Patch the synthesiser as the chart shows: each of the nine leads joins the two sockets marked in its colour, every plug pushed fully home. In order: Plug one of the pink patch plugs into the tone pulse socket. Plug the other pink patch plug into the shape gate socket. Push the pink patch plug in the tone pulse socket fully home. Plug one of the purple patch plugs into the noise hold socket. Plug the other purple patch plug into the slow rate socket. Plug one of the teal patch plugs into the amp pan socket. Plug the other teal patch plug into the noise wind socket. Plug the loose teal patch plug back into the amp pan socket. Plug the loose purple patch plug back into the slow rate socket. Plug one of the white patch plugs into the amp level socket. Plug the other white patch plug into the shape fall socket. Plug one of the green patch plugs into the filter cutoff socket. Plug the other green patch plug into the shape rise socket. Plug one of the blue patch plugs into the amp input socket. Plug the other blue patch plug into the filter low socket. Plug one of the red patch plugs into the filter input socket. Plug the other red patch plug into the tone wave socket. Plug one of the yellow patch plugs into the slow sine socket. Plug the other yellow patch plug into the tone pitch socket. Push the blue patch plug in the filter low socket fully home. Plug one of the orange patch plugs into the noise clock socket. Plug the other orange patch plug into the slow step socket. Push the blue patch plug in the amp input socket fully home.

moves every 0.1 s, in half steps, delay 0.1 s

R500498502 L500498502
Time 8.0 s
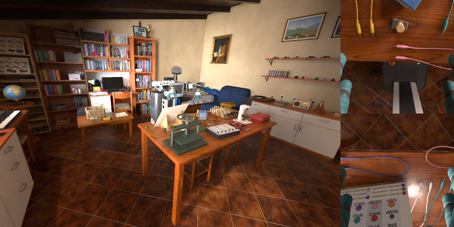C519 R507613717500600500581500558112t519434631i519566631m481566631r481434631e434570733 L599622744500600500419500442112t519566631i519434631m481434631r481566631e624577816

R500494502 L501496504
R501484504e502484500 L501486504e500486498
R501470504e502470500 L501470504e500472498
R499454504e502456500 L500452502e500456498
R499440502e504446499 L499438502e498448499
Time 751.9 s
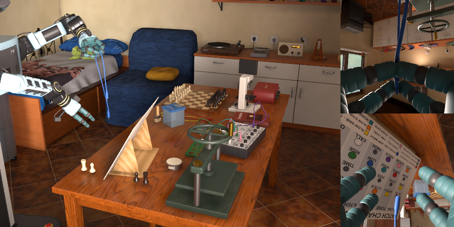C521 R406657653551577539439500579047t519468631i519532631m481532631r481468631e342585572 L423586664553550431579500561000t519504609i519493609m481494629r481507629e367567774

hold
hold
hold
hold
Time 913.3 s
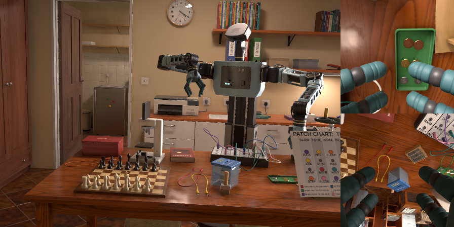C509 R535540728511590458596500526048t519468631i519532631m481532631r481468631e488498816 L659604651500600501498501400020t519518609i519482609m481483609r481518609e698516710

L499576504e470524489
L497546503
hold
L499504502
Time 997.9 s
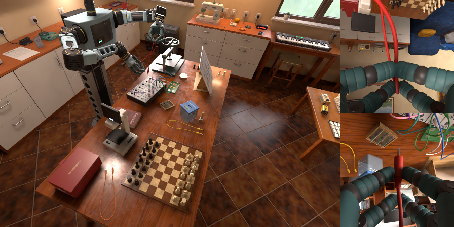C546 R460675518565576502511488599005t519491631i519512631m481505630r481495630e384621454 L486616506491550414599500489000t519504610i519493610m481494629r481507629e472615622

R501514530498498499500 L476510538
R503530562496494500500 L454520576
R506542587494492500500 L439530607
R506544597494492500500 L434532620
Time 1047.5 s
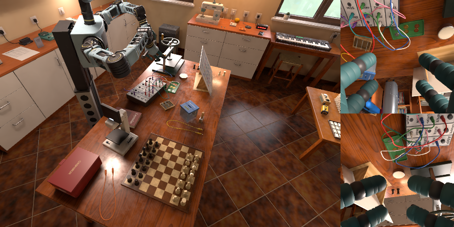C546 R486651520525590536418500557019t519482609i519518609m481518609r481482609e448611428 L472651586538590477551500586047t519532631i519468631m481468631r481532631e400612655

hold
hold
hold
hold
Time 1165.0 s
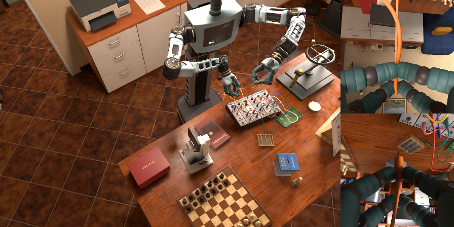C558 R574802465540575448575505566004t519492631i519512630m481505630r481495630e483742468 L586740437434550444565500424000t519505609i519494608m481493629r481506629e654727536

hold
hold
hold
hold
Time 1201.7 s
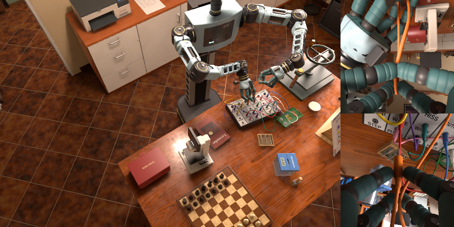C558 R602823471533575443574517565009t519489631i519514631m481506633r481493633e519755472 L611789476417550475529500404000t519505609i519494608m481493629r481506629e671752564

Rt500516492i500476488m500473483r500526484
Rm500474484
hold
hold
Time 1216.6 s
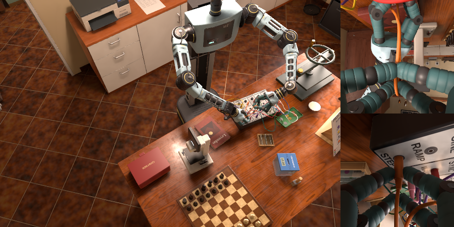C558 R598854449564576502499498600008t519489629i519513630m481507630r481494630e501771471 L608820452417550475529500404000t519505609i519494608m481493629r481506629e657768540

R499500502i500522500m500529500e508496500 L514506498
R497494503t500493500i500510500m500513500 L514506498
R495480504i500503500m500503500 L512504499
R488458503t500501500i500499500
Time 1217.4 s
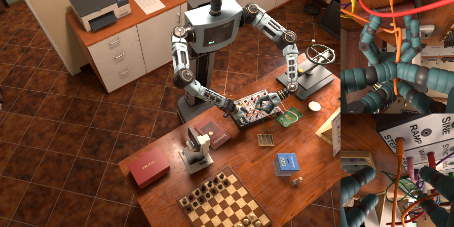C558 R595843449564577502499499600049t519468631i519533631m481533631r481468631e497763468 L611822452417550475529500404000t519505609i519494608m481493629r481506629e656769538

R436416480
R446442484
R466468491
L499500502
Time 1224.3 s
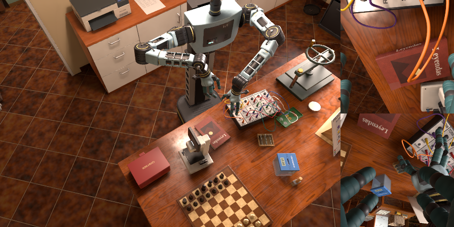C558 R541779455540590481542500591048t519468631i519532631m481532631r481468631e446732489 L569826461486599496529500404112t519566631i519434631m481434631r481566631e624738514

L501466504
L501434502
L501398502
L504378505500498500500
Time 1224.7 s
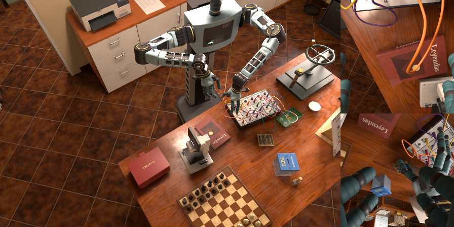C558 R541779455540590481542500591048t519468631i519532631m481532631r481468631e446732489 L569819461486599495529500404112t519566631i519434631m481434631r481566631e625735515

L516366512499492502500
L534368520497482505500
L573390538492462510500
L607418556488442516500e609432603
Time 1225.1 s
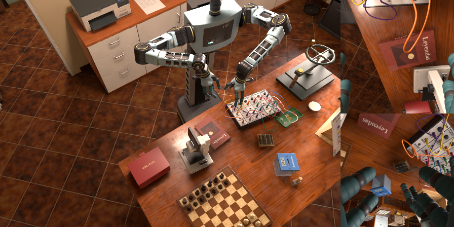C558 R540779455540590482542500591048t519468631i519532631m481532631r481468631e446732489 L572798462485599492535498406112t519566631i519434631m481434631r481566631e630724520

L632438572484428519500
L642446579483422521500
L643448583483418521500
R501500504 L636452581483420521500
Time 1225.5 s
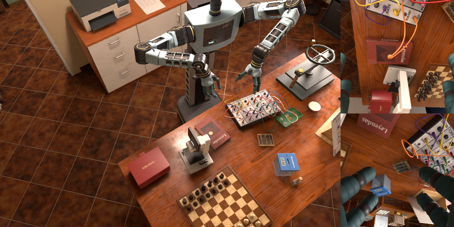C558 R541779455540590482542500591048t519468631i519532631m481532631r481468631e446732489 L594786473481595475570495429112t519566631i519434631m481434631r481566631e649713540

R517500510 L614460568486432518500e583538645
R535500515 L587470553490448515500e566560611
R554498523 L555482533494466508500e540552564
R560500523 Le518528528
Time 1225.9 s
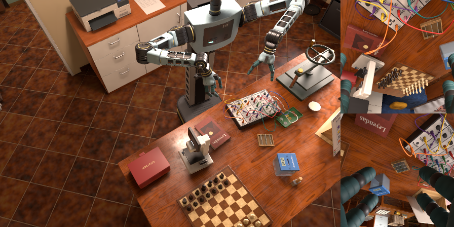C558 R544779456539590481542500591048t519468631i519532631m481532631r481468631e448731488 L612779483483590460591499459112t519566631i519434631m481434631r481566631e664717565

R545500519 L510498506
hold
R504498507
hold
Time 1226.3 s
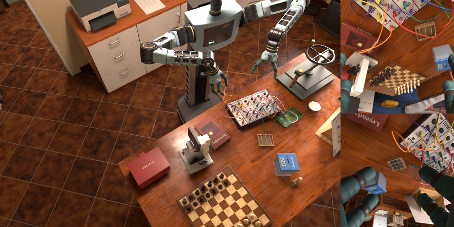C558 R551779459539590481542500591048t519468631i519532631m481532631r481468631e454727483 L614779484484590459593500464112t519566631i519434631m481434631r481566631e666721569

hold
L501500502
hold
hold
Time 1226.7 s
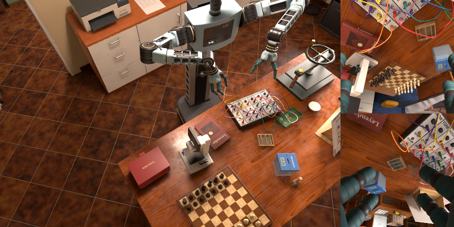C558 R551779459539590481542500591048t519468631i519532631m481532631r481468631e454727484 L614779484484590459593500464112t519566631i519434631m481434631r481566631e666721569

R501500502 L500500500
hold
R501498502
R500498500
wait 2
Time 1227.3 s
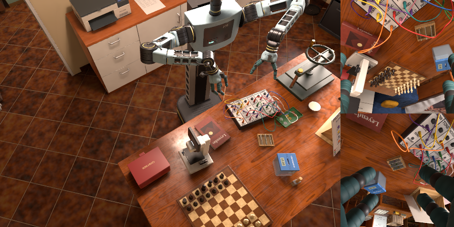C558 R551779459539590481542500591048t519468631i519532631m481532631r481468631e454727483 L614779484484590459593500464112t519566631i519434631m481434631r481566631e666721569

hold
B500504503
B498514511
B496529521
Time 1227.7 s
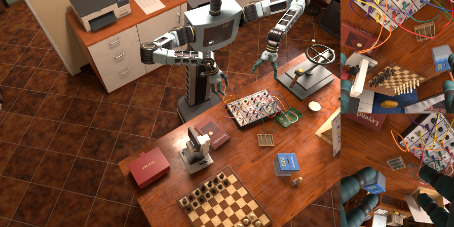C558 R552779459540590482542500591048t519468631i519532631m481532631r481468631e455727483 L615779484485590459594499465112t519566631i519434631m481434631r481566631e667721570

B494542531
R516496512 B492551537
B491553540
B492549537
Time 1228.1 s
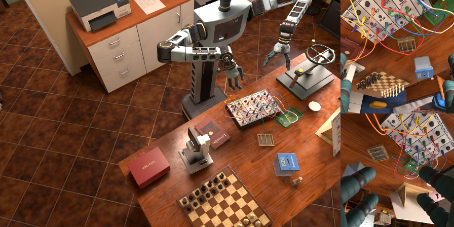C558 R580779471541590485533500594048t519468631i519532631m481532631r481468631e477727484 L640779502488590457596500474112t519566631i519434631m481434631r481566631e681721589

B494540530
B496527520
B499512509
hold
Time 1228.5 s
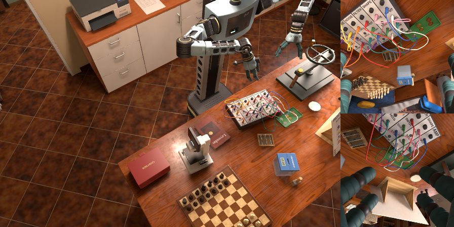C558 R601779482542590488525501597048t519468631i519532631m481532631r481468631e500728488 L659779518492590456598500481112t519566631i519434631m481434631r481566631e694721609

hold
hold
hold
hold
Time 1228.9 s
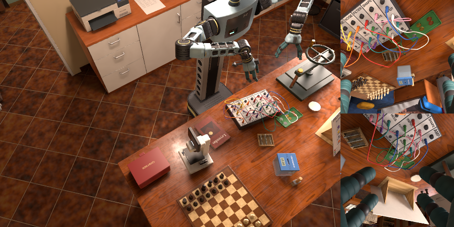C558 R600779481542590489525500597048t519468631i519532631m481532631r481468631e501727488 L657779516492590457598500481112t519566631i519434631m481434631r481566631e694721610

hold
hold
hold
R520528521497514497500t500506500i500494500m500494500r500506500
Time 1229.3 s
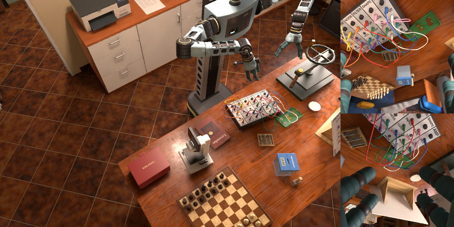C558 R601779481542590489525500597048t519468631i519532631m481532631r481468631e501727488 L658779517492590457598500481112t519566631i519434631m481434631r481566631e694721610

R545556544493528491500t500512500i500488500m500488500r500512500
R568578558493538489500t500512500i500488500m500488500r500512500
R575584560492540488500t500503499i500494499m500494499r500506499
R576584564492540486500t500512496i500480494m500480494r500519494
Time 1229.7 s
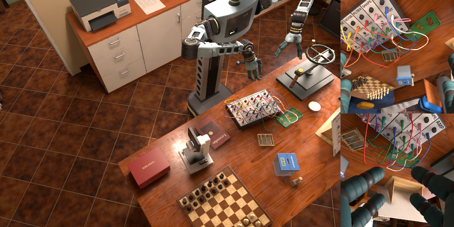C558 R608788487543588479540502592027t519479631i519522631m481522631r481478631e508726485 L658779517492590457598499481112t519566631i519434631m481434631r481566631e694721610

R569584570492540486500t500504499i500494498m500494498r500506498
R565584578492540486500t500513496i500481493m500481493r500519493
R562582581492540486500t500496502i500507503m500507503r500493503e671536505
R563582580491540484500
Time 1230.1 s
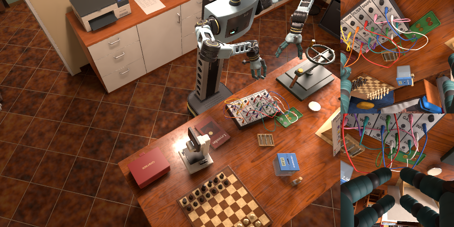C558 R620803497541584465561503579003t519488628i519508627m481508627r481492627e532726481 L658779517492590457598500481112t519566631i519434631m481434631r481566631e694721610

R567584577491540484500
R567586569492538486500
R563590555492534488500
R552596525495524491500
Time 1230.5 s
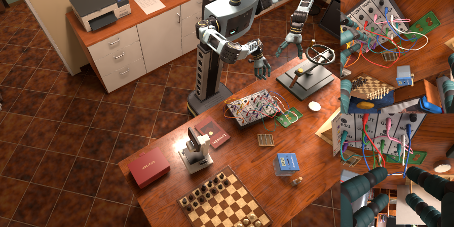C558 R631817509538579452578502563021t519481631i519518631m481518631r481481631e560736486 L658779517492590457598500481112t519566631i519434631m481434631r481566631e694721610

R541602497496514493500e557574534 Le499498498
R532600473e531562523
R527592463
R524576460
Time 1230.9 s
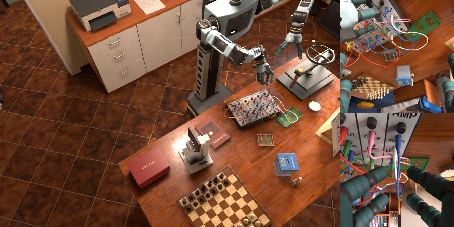C558 R639834508536577446583500556021t519481631i519519631m481519631r481481631e573749492 L658779517492590457598500481112t519566631i519434631m481434631r481566631e694721610

R523562463
R518548468
R514536475
R506522484
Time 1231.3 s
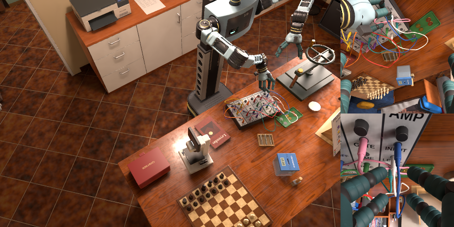C558 R643844502536577447583500556021t519481631i519519631m481519631r481481631e574756494 L658779517492590457598500481112t519566631i519434631m481434631r481566631e694721610

hold
hold
hold
hold
hold
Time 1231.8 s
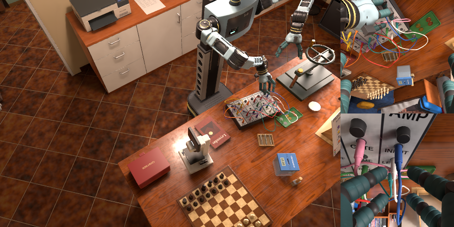C558 R644846501536576447583500556021t519481631i519519631m481519631r481481631e574758494 L658779517492590457598500481112t519566631i519434631m481434631r481566631e694721610

R499506502500502500500
R498514501
R504522491
R511522480
R512514482
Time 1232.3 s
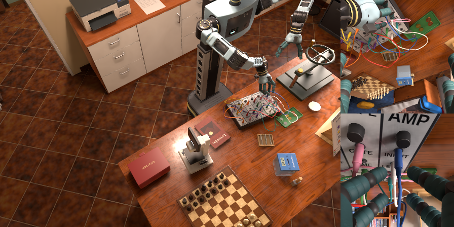C558 R644849500536577446583500555021t519481631i519519631m481519631r481481631e574760495 L658779517492590457598500481112t519566631i519434631m481434631r481566631e694721610

hold
hold
R498498499
hold
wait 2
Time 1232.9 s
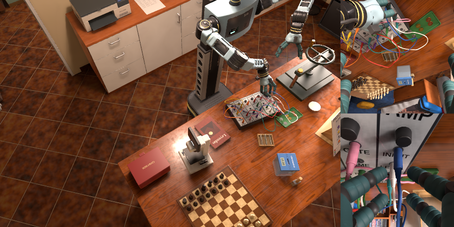C558 R646850498536577446583500556021t519481631i519519631m481519631r481481631e575761495 L658779517492590457598500481112t519566631i519434631m481434631r481566631e694721610

hold
hold
R496498501
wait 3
R496500501t500504500i500495500m500495500r500505500
R496502501502500499500
Rt500504500i500495500m500495500r500505500
Rt500504500i500495500m500495500r500505500
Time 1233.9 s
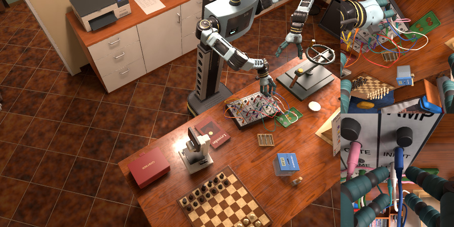C558 R645850498536577447583500556016t519484631i519516631m481516631r481484631e574761495 L658779517492590457598500481112t519566631i519434631m481434631r481566631e694721610

Rt500504500i500495500m500495500r500505500
Rt500504500i500495500m500495500r500505500
Rt500504500i500501500m500495500r500505500
Rt500504500i500501500m500495500r500505500
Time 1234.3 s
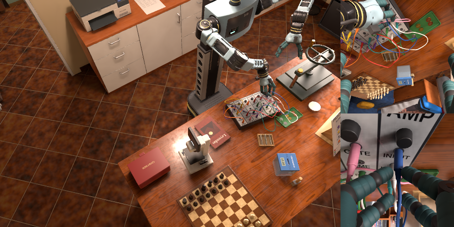C558 R645851498536577447583500556007t519489631i519512631m481510631r481489631e574761495 L658779517492590457598500481112t519566631i519434631m481434631r481566631e694721610

R498498501t500504500m500495500r500505500
R500496500t500502500
R500498500t500509495i500481491m500484491r500516491
R500500500t500519488i500466479m500469478r500530478
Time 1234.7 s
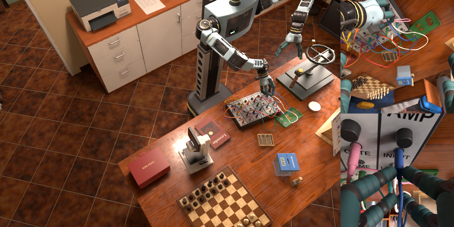C558 R645850498536577447583500556005t519492631i519513632m481507632r481493632e574761495 L658779517492590457598500481112t519566631i519434631m481434631r481566631e694721610

R498502501t500526481i500458467m500461465r500539466
Rt500524484i500462471m500463469r500537470
R497506497t500519488i500470478m500466473r500534474
R497510497t500520488m500465472r500535473
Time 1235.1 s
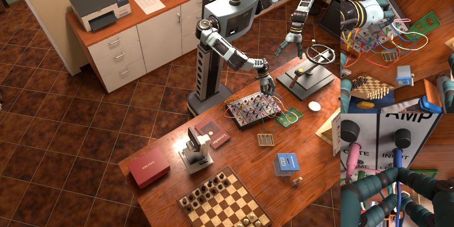C558 R646850498536577447583500556000t519497628i519504628m481504630r481495630e574761495 L658779518492590457598500481112t519566631i519434631m481434631r481566631e694721610

R497514497i500469477
R498516494t500517490i500473482m500469477r500531478
Rt500514493i500477486m500474482r500526483
Rt500510495i500482490m500479487r500521487
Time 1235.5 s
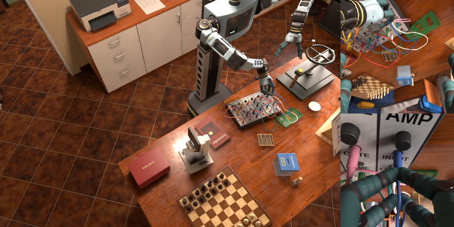C558 R645851499536577447583499556000t519496628i519506629m481505630r481495630e574762495 L658779518492590457598500481112t519566631i519434631m481434631r481566631e694721610

Rt500507498i500487494m500484492r500515492
Rt500504499i500492496m500489494r500511495
R498506494i500490496m500487494r500512494
Rt500506498i500489495m500486493r500514493
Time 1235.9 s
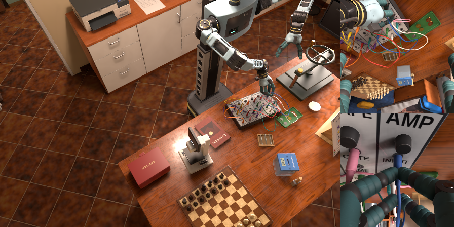C558 R645852499536577448583499556000t519495629i519506629m481505631r481495631e574763495 L658779517492590457598500481112t519566631i519434631m481434631r481566631e694721610

R498502494t500507497i500488494m500484492r500515492
R498498494t500508497i500486494m500483491r500516492
R498496494t500508496i500485493m500482490r500517491
R500494494t500509496i500484492m500481490r500518490
R500494494t500510495i500483491m500480489r500520489
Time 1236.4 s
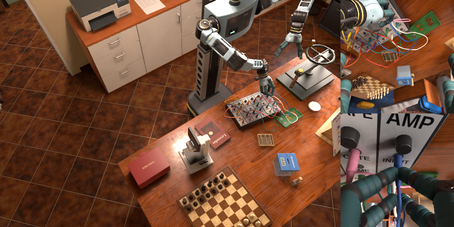C558 R645852499536577448583499556000t519495629i519507630m481505631r481495631e574763495 L658779517492590457598500481112t519566631i519434631m481434631r481566631e694721610

Ri500482490m500479488r500521488
Rt499511494i500480489m500478487r500522487
Rt499512494m500477486r500523487
Rt499513493i500478487m500476484r500524485
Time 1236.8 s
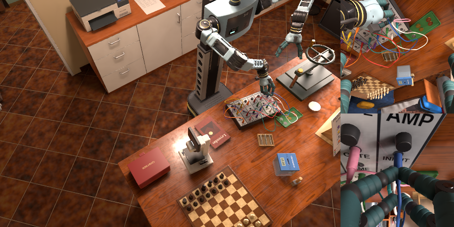C558 R645851498536577448583499556000t519496629i519507630m481505631r481495630e574762495 L658779517492590457598500481112t519566631i519434631m481434631r481566631e694721610

Rt500513493i500477487m500475484r500525485
Rr500525485
Rt500508495i500484491m500482489r500517489
Rt500497500i500498498m500498497r500502497
Rt500489502i500508501m500510500r500491500
Rt500489502i500510502m500511501r500490501
Ri500511503m500509501
R498500499i500508502
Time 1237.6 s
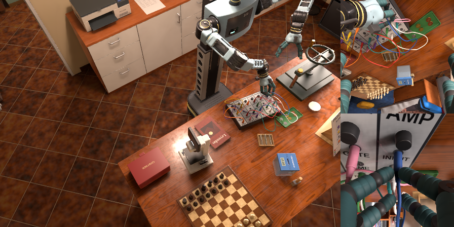C558 R646851498536577447583499556008t519487630i519511630m481511630r481489630e574762495 L658779517492590457598500481112t519566631i519434631m481434631r481566631e694721610

Ri500504501
Ri500499500
R497496503
R498494501
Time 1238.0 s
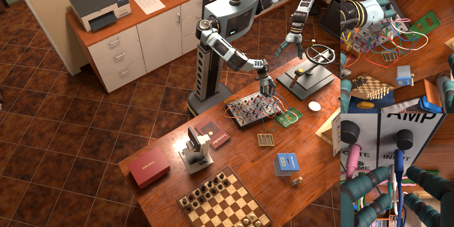C558 R646851498536577447583500556018t519484631i519518631m481516631r481485631e574762495 L658779517492590457598500481112t519566631i519434631m481434631r481566631e694721610

R498492501
R499492498
hold
hold
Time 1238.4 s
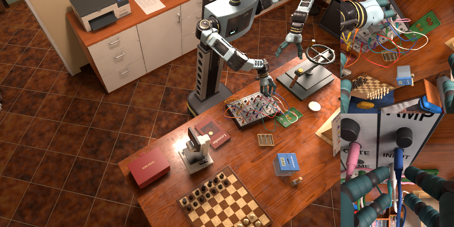C558 R646850498536577447583500556016t519484631i519516631m481516631r481485631e574762495 L658779517492590457598500481112t519566631i519434631m481434631r481566631e694721610

hold
R499498502t500504500i500495500m500495500r500505500
R499500502
Rt500504500i500495500r500505500
Rt500504500i500495500m500495500r500505500
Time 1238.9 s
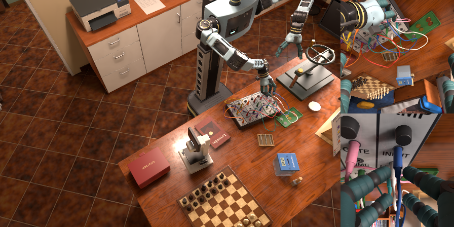C558 R646850498536577447583500556010t519487631i519513631m481513631r481487631e574762495 L658779517492590457598500481112t519566631i519434631m481434631r481566631e694721610

Rt500504500i500495500m500495500r500505500
Rt500504500i500499500m500495500r500505500
Rt500499500m500495500r500504500
Rt500503499i500493497m500496498r500504498
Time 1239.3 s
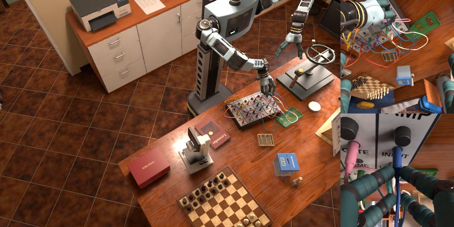C558 R646850498536577447583500556004t519490631i519510632m481508631r481493631e574762495 L658779517492590457598500481112t519566631i519434631m481434631r481566631e694721610

Rt500509496i500483492m500487493r500513493
Rt500515493i500475487m500480488r500521488
Rt500516492i500475486m500478487r500522487
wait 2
R498500501t500522487i500466476m500470478r500531477
R498502501t499527482i500460467m500463469r500537468
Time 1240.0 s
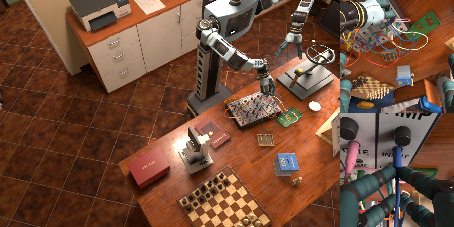C558 R646850498536577447583500556001t519491630i519508631m481505630r481495630e574762495 L658779517492590457598500481112t519566631i519434631m481434631r481566631e694721610

R496504501t499527482i500459467r500537468
R496508501i500459466m500463468
R496510499
R499512496498500501500t500521486i500466472m500465471r500535470
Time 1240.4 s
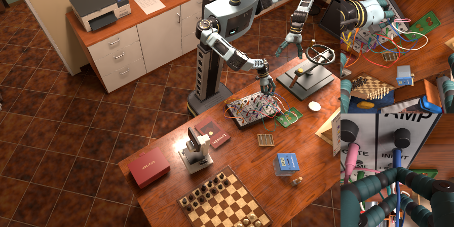C558 R646851498536577447583499556000t518496628i519503629m481505630r481496630e574762495 L658779517492590457598500481112t519566631i519434631m481434631r481566631e694721610

R498514494t501518489i500470477m500469476r500532476
R498516494t501493503i500505502m500498501r500502501
hold
Rt500499501i500496499m500495498r500505498
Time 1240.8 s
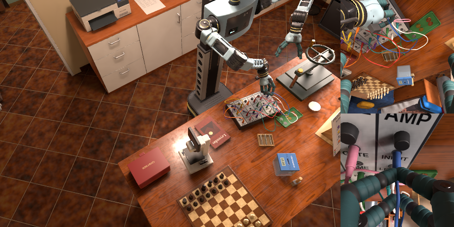C558 R646851499536577447583500556000t518494628i519505629m481506630r481495630e574763495 L658779518492590457598500481112t519566631i519434631m481434631r481566631e694721610

Rt500503499i500494498m500493496r500508496
R498502494
hold
hold
